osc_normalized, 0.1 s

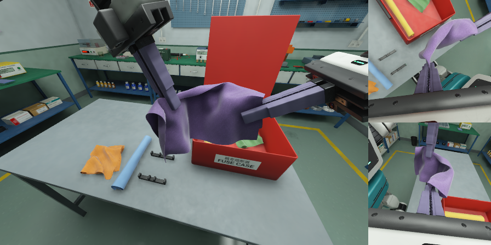R 387 -68 1170, 0 83 -55, 100 0 0, 3. L 373 91 1187, 0 -41 -91, -40 -84 37, 4. Base. Head 12 38. Camera 154 18 1313, 77 16 -62, 21 -98 0

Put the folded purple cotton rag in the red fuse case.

[-0.001, -0.002, 0.002, -0.006, -0.003, -0.003, 0.92, 0.002, 0.002, -0.002, 0.001, 0.000, -0.007, 0.91, 0.000, 0.000, 0.000, 0.000, 0.000]
